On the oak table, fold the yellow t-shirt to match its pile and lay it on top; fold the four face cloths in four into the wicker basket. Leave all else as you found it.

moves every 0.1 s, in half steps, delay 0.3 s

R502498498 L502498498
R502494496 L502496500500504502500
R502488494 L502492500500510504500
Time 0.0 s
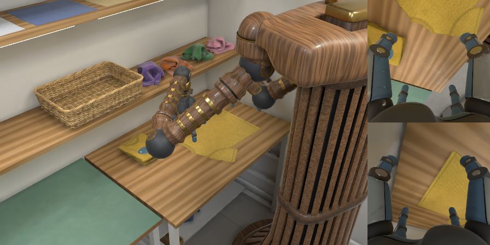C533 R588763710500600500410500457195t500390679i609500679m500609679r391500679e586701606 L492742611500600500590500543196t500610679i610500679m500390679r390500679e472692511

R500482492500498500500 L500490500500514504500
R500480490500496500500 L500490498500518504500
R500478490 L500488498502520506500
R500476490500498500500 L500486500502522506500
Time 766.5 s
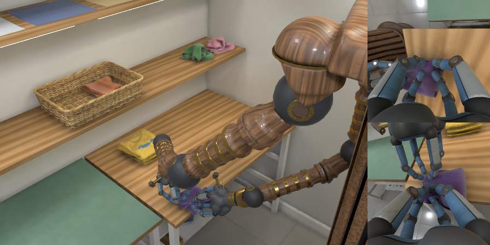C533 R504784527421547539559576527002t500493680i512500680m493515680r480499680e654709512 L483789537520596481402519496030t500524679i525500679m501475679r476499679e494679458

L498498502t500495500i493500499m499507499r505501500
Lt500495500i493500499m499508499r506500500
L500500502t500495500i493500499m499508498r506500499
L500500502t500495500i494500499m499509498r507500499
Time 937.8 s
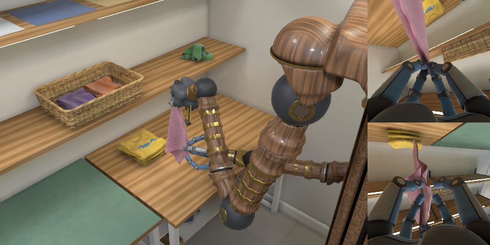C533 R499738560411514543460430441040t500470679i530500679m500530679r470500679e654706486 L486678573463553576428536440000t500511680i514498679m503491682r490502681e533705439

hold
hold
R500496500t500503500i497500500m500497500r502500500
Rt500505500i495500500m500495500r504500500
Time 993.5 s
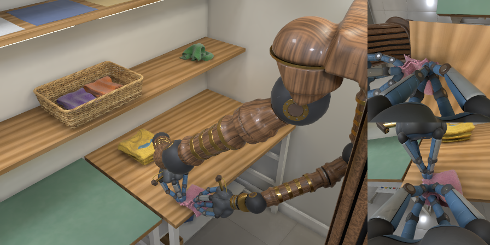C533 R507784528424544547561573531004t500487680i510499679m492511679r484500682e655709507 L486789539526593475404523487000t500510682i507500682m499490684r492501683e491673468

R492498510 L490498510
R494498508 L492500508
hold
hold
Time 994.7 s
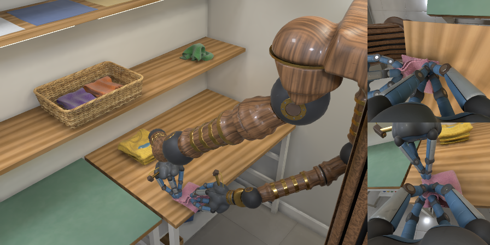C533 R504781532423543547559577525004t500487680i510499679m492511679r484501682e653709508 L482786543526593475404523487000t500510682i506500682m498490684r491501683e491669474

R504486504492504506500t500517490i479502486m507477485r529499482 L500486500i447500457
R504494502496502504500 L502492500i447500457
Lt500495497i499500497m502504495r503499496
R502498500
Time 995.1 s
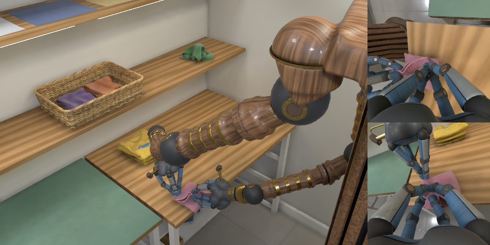C533 R505777534423543547555583515004t500488680i510498679m493511679r484501682e656709507 L482782544525593475404523487000t500510682i506500682m498490684r491501683e489668472

Lt500495497i499500496m501504495r503499495
Lt500490494i489500491m501514491r512499491
Lt500489494i486501491m500517490r515500491
L502498500t500491495i488501493m500515492r513500493
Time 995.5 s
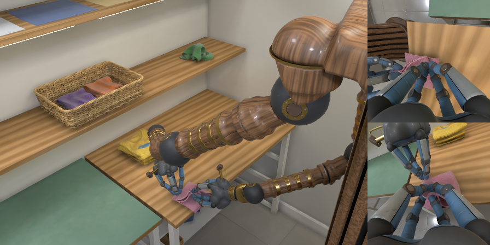C533 R505777534422542547554583513004t500487680i510498679m493511679r484501682e657709507 L482782544526593475404523487004t500511682i510499682m499487683r489500682e488668472

Lt500495497i493501496m500510495r508500496
Li493500496m501509495r507500496
Li493500496
Lm501510494r508500495
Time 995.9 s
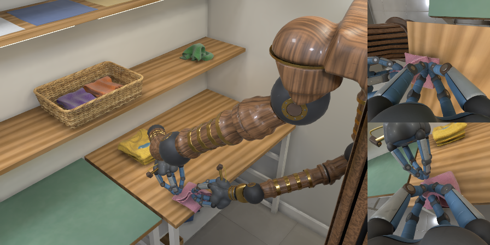C533 R505777534422542547554583514004t500487680i510498679m493511679r484501682e657709507 L482782544526593475404523487002t500510680i510498681m499488682r489499681e488668472

L502496498500498500500
L498496496502492498500t500501498i500501497m501503496r501500497
R502496500 L496494492502486498500t500512499i511501499m500492498r490499499
L494492490502484496500t500515499i518501499m500485498r483499499
R502496500 L492492490504482496500t500516500r484499500
R502496500 L492492490504478496500t500509500
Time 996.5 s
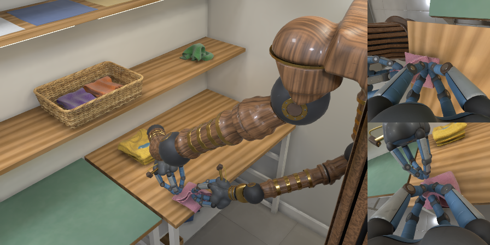C533 R505777534422542547554583514004t500487680i510498679m493511679r484501682e657709507 L481782544527593476404524484004t500510680i510498680m499487681r489499680e488668471

R502496502500502502500 L492490488502478494500r496501500
R504496502 L492490488502476494500t500501500i501500500
R504494502 L492492488504474494500t500499500i500501500
R504494502502500500500 L490490486502474492500m500501500
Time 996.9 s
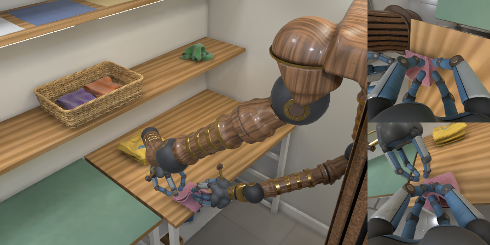C533 R505776534422542547554583514004t500487680i510498679m493511679r484501682e657709507 L479780542532593483408527471035t500527679i527499679m499473679r473498679e486670464

L490488486502474492500i499501500
R502496500 L490490488502472492500t500499500m501501500r501501500e494504472
R502494502500502502500 L490492486502470490500
R502494502 L490490486500470490500
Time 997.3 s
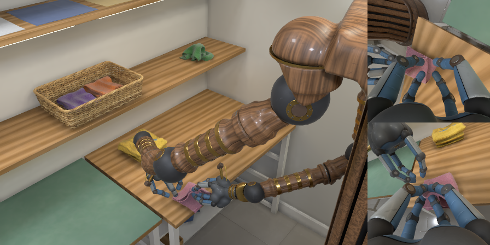C533 R505775535423542548553584514004t500487680i511498679m493511679r484501682e657709507 L477778540540591491417532455036t500528679i528500679m499472679r472499679e484672457

R504494502 L492490486500470488500
R504492502502500502500 L492490486500470488500
R504494502 L492490486498470486500
R502494502 L492490488498468486500
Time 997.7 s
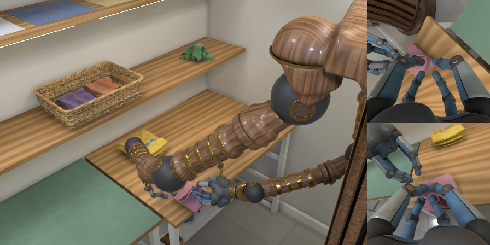C533 R505775535423541548553584513004t500487680i511498679m493511679r484501682e657708507 L475777537547588502431538438034t500527679i527500679m500473679r473500679e484674449

R502492502500502500500 L494492486498468486500
R504492502 L498492488498470484500
R504494502502502502500 L496492488496470484500
R504496504 L498494488496470482500e504506484
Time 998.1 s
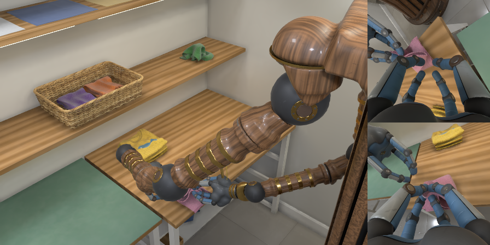C533 R506773536422540549552584514004t500487680i511498679m493511679r484501682e658708507 L473775535554583513452543423034t500527679i527500679m500473679r473500679e485677442

R504494502 L500494488498470482500
R504492502 L500494490496472482500
R504494502 L502494490496472482500
R504496504 L504494490496472482500
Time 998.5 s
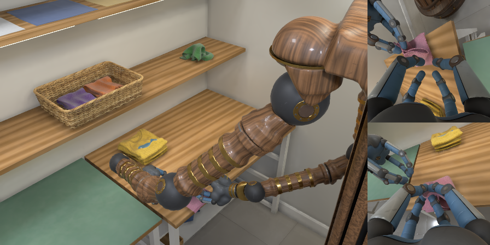C533 R506772536423539550552584514004t500487680i511498679m493511679r484501682e658708507 L472773533559576525477545414034t500527679i527500679m500473679r473500679e487680437

R504494504502502502500 L502496490496472482500
R504494502 L504496492496474480500
R502494500 L504496492496476480500
R502494502 L504496492498476482500
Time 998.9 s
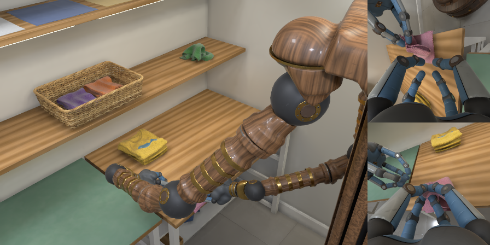C533 R506771537423539550552584514004t500487680i511498679m493511679r484501682e659708507 L471772531563569536503544410034t500527679i527500679m500473679r473500679e490683432

R504494502 L504496492498476484500
R504494502 L506496492496478484500
L506498494496480482500e508506492
R504496502502502502500 L504498494498482484500
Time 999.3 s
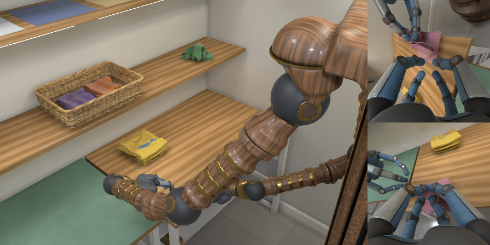C533 R506770537423539551552584514004t500487680i511498679m493511679r484501682e659708507 L472771530564561547527539412034t500527679i527500679m500473679r473500679e494687429

R504496502 L504498494498482484500
R502496500 L506496496498484486500
R502496500 L506496496496486486500
R504496502 L504498496498486488500
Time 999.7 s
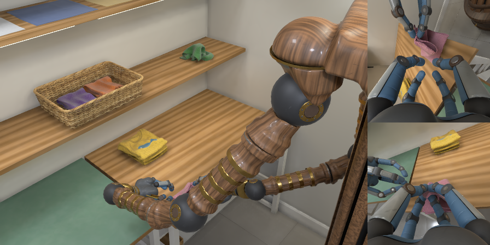C533 R507770538423538552551585514004t500487680i511498679m493511679r484501682e659708507 L472771528563554556545532417034t500527679i527500679m500473679r473500679e497689425

R504496502 L506498496498488490500
hold
L502498498500498498500
hold
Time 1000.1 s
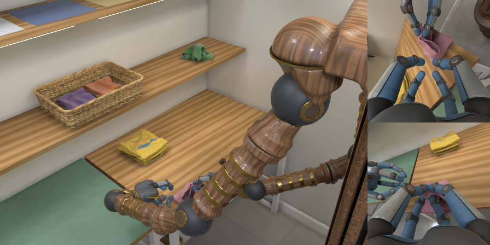C533 R507769538423538552551585515004t500487680i511498679m493511679r484501682e659708507 L472771528562548562558525423034t500527679i527500679m500473679r473500679e501692423

L502498500
hold
hold
R504498500 L504496500
